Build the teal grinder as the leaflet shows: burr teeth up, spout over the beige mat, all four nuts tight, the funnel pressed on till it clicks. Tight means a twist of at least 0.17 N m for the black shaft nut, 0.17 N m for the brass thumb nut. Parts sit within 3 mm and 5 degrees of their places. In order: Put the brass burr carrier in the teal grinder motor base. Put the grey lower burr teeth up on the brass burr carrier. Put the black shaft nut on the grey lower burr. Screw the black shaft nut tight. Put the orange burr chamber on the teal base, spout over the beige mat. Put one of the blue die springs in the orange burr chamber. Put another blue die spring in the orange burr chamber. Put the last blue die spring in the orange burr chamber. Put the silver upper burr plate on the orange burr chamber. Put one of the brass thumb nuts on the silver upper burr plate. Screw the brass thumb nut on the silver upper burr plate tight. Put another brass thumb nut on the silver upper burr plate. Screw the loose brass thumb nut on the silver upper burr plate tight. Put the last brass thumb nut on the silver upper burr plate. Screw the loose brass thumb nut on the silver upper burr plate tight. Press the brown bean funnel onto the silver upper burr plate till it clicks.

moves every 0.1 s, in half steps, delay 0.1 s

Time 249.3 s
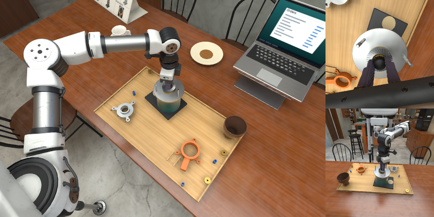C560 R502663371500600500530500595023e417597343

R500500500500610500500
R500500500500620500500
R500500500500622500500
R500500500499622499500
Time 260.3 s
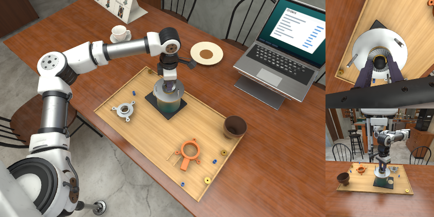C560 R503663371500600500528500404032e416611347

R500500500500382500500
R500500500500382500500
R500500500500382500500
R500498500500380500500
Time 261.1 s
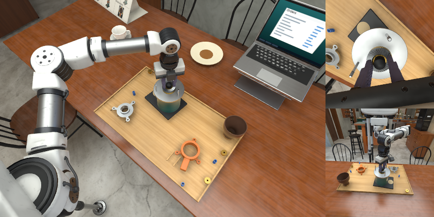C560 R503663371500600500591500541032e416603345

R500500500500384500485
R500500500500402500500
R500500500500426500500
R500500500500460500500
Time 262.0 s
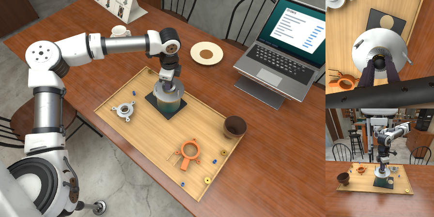C560 R503663371500600500527500596023e417598344

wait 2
R500500500500526500500
R500500500500556500500
R500500500500586500500
R500500500500606500500
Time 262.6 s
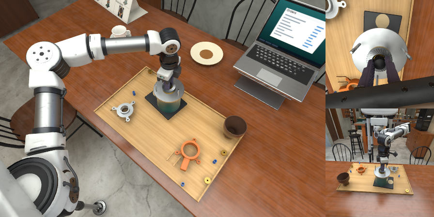C560 R503663371500600500559500581023e416600344

R500500500500616500500
R500500500500618500500
R500500500500618500500
R500500500500618500500
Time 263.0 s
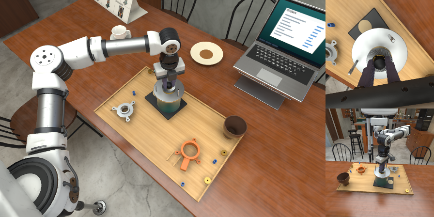C560 R503663371500600500600500510023e416605346

R500500500500618500500
R500500500500620500500
R500500500500620500500
R500500500500618500500
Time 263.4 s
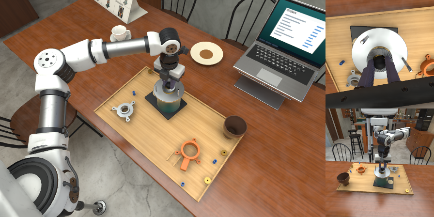C560 R502663371500600500572500431023e416608346

R500500500499618499500e499524504
R500500500499618499500
R500500500500618500500
R500500500499620499500
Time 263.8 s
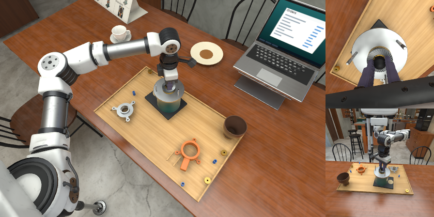C560 R502663371500600500496500400023e416612347

R500500500499620499500
R500500500500614500500
R500500500500462500500
hold
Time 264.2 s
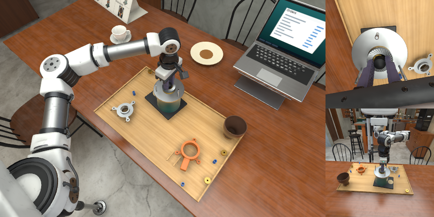C560 R502663371500600500446500416024e416614347

hold
hold
hold
R500500500500514500500
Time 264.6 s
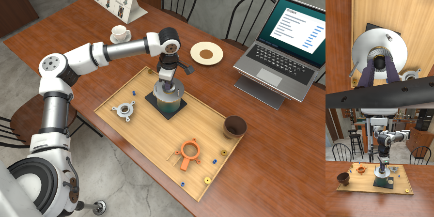C560 R503663371500600500471500404023e416613347

R500500500501528501500
R500500500501536501500
R500500500500538500500
R501500499500538500500
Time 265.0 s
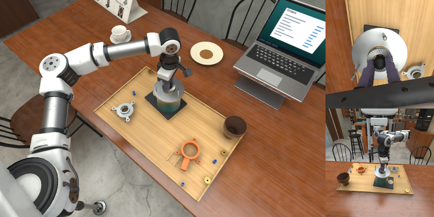C560 R502663371500600500451500413024e416613347

R500500500500536500500
R501500499500524500500
R500500500
hold
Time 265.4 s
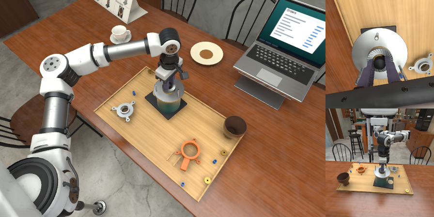C560 R503663371500600500438500422024e416614347

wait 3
R501500499
hold
hold
R501500499500508500500
R501500499500518500500
R501500499499522499500
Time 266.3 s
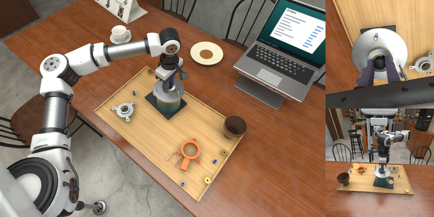C560 R503663371500600501433500426024e416614348

R500500500499522499500
R500500500500514500500
hold
hold
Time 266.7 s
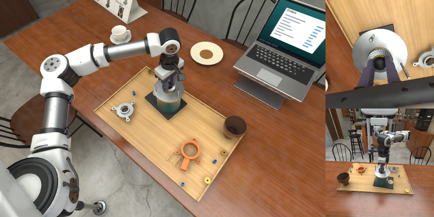C560 R503663371500600500426500432023e416614348

R500500500500510500500
R500500500500518500500
R501500501500522500500
R501500501500522500500
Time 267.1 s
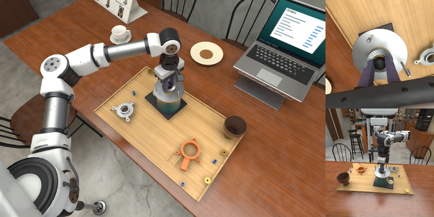C560 R503663371500600500420500440023e417615348

hold
hold
hold
R500500500500500500500
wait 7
R500500500500500500514
R500500500500500500509
hold
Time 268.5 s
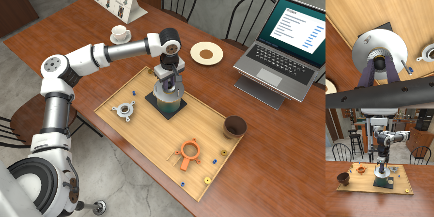C560 R503663371500600500417500444023e417615348

hold
hold
hold
hold
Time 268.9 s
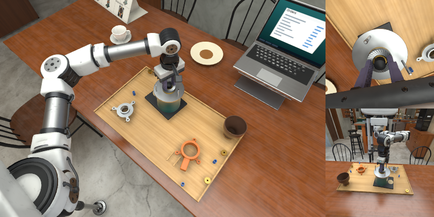C560 R503663371500600500417500444032e417615348

hold
R500482500500502500500
R501462499
R506442486500492500500
R512434469500476500500
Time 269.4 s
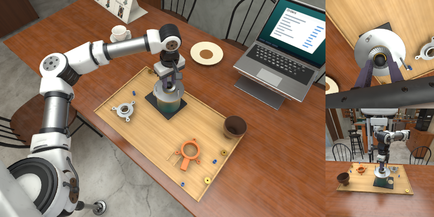C560 R503656370500600500418500443032e417611347

R522446439500454500500
R531468417500436500500
R533500408500426500500
R533524411499424501500
